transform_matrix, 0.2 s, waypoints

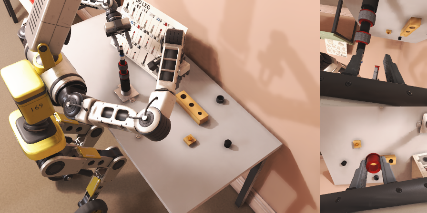R 382 -295 304, 0 0 -100, -16 99 0, 27. L 376 49 233, -18 -85 -49, 98 -20 0, 44. Base. Camera -117 -929 1186, 35 51 -78, 82 -57 0
right matrix: -0.987 -0.162 0.002 0.382 -0.162 0.987 -0.002 -0.295 -0.002 -0.002 -1.000 0.304; gripper: 0.027
left matrix: 0.096 0.980 -0.175 0.376 0.480 -0.200 -0.854 0.049 -0.872 -0.002 -0.489 0.233; gripper: 0.044
base: 0.000 0.000 0.000

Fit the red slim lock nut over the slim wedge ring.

right matrix: -0.884 -0.467 0.000 0.367 -0.467 0.884 0.000 -0.197 0.000 0.000 -1.000 0.343; gripper: 0.000
left matrix: 0.007 0.982 -0.188 0.344 0.010 -0.189 -0.982 0.047 -1.000 0.005 -0.011 0.215
